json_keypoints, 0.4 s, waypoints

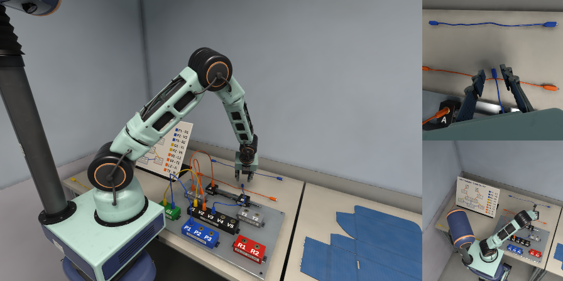R 562 -183 64, 46 19 -87, 38 -92 1, 42. Base. Camera -251 -463 617, 80 46 -39, 51 -86 2
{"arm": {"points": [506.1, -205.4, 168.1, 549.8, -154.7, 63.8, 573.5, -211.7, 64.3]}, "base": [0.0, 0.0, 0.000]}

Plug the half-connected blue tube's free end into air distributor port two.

{"arm": {"points": [505.9, -207.0, 132.1, 552.3, -161.0, 28.7, 571.5, -204.6, 28.9]}, "base": [-0.1, 0.1, 0.000]}
